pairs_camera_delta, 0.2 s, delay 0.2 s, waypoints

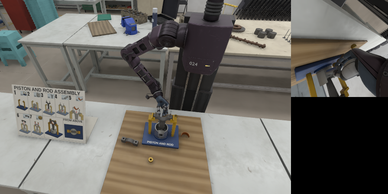R 96 105 954, -20 71 -68, 83 49 28, 10, tips 13 27 104, 20 49 105, 5 50 105, -8 35 47, -18 35 42. Base. Camera 789, 0 -74 -68

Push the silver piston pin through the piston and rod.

position x=+6 y=+9 z=-9 rotation rx=-0.8 ry=-4.9 rz=-0.6 grip=-10 thumb thumb_x=+2 thumb_y=+19 thumb_z=-7 index index_x=-2 index_y=-10 index_z=-4 middle middle_x=+0 middle_y=-11 middle_z=-5 ring ring_x=+0 ring_y=+0 ring_z=+0 little little_x=+1 little_y=-1 little_z=+1 | base forward=+0 left=+0 turn_left=+0.0
